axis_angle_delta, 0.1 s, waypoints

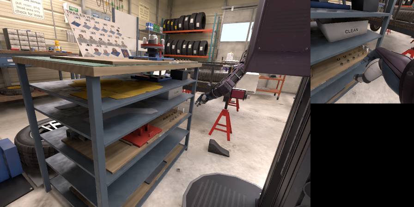R 360 -342 603, 50 30 -81, 52 -85 0, 22, tips 13 15 105, 12 63 106, 5 37 63, -9 34 55, -18 33 50. Base. Camera 98 605 891, 51 -81 -30, -84 -55 5

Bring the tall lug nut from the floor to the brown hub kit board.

position: 0.0 -0.1 -0.8; rotation: 0.16 -0.98 0.14 0.1; gripper: 2.1; thumb: 0.0 0.0 0.0; index: 0.0 0.0 0.0; middle: 0.0 0.0 0.0; ring: 0.0 0.0 0.0; little: 0.0 0.0 -0.1
base: 0.0 0.0 0.0
